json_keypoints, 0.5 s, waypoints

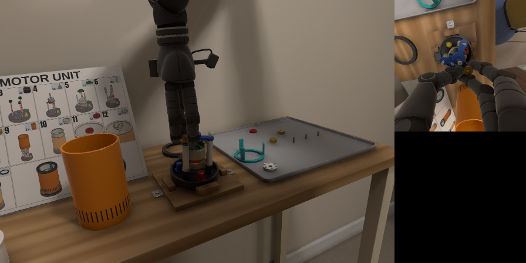R 549 -23 131, 0 0 -100, -82 57 0, 0, tips 0 -3 173, 15 30 178, -15 1 176. Base. Camera 163 308 307, 68 -66 -32, -71 -70 -7
{"arm": {"points": [548.8, -22.8, 250.5, 556.8, -29.1, 130.5, 540.4, -17.7, 130.5], "thumb": [0.0, -3.1, 173.2], "index": [15.2, 30.3, 178.1], "middle": [-15.2, 1.2, 176.2]}, "base": [0.0, 0.0, 0.000]}

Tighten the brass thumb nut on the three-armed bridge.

{"arm": {"points": [549.2, -22.0, 251.3, 567.9, -35.5, 131.3, 529.8, -9.1, 131.3], "thumb": [0.0, -21.2, 175.2], "index": [15.2, 40.0, 177.7], "middle": [-15.2, 21.6, 177.2]}}
